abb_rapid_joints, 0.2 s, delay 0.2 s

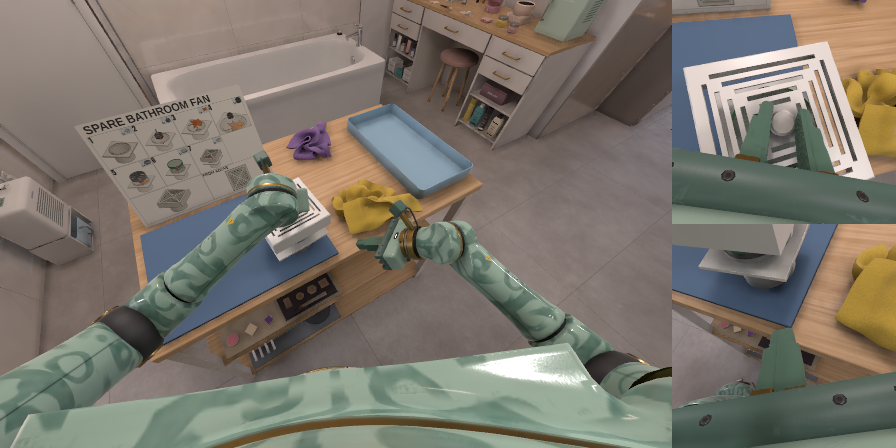R joints 6 33 -28 113 -143 59 -43, 413 -109 105, 42 66 -62, 83 -55 -2, 0. L joints 35 13 -51 106 38 -113 -90, 507 68 172, 64 3 -77, 4 -100 -1, 23. Torso joints 429. Base. Camera 110 -8 636, 57 -7 -82, -11 -99 0
T_ROB_R: MoveAbsJ [6.0,32.8,-27.7,112.7,-142.6,58.7,-43.4], vmax, fine, tool0;
T_ROB_R: g_MoveTo 0.0;
T_ROB_L: MoveAbsJ [35.3,12.7,-50.7,105.7,37.7,-112.8,-89.8], vmax, fine, tool0;
T_ROB_L: g_MoveTo 22.5;
Set_torso [429.5];
Set_base [0.0,0.0,0.0];

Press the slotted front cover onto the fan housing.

T_ROB_L: MoveAbsJ [34.7,13.9,-52.8,103.7,35.1,-108.0,-90.1], vmax, fine, tool0;
T_ROB_L: g_MoveTo 12.9;
